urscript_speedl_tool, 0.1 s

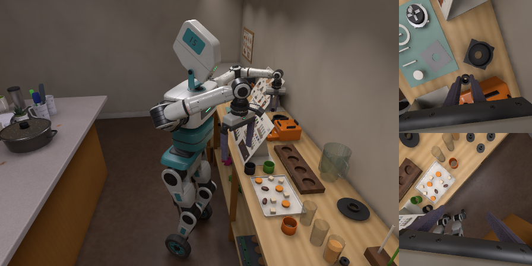R 137 570 815, 0 100 0, -78 0 -63, 128. L 519 792 1640, 0 100 1, 98 0 -19, 26. Base. Camera 932, -1 51 86, 100 2 0

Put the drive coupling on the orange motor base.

speedl(in_tool([0.000, 0.000, 0.000, 0.00, 0.00, 0.00]), a=5) # right
rq_move(0) # right
speedl(in_tool([-0.185, 0.121, -0.064, 0.00, 0.00, 0.00]), a=5) # left
rq_move(255) # left
set_base([0.000, 0.000, 0.00])
